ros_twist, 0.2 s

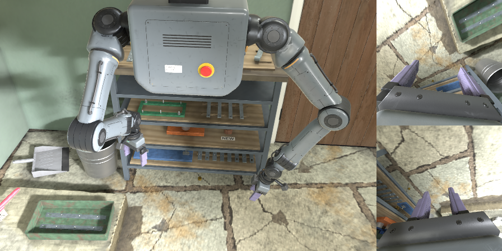R 78 -287 404, 15 28 -95, -99 11 -13, 44. L 111 244 553, 0 0 -100, 57 82 0, 94. Base. Camera -977 -73 1590, 79 6 -61, 8 -100 0

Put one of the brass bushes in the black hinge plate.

right_twist: {linear: {x: 0.157, y: 0.077, z: -0.042}, angular: {x: -0.09, y: -0.75, z: 0.81}}
right_gripper: {position: 0.044}
left_twist: {linear: {x: 0.000, y: 0.000, z: 0.000}, angular: {x: 0.00, y: 0.00, z: 0.00}}
left_gripper: {position: 0.094}
cmd_vel: {linear: {x: 0.000, y: 0.000}, angular: {z: 0.00}}
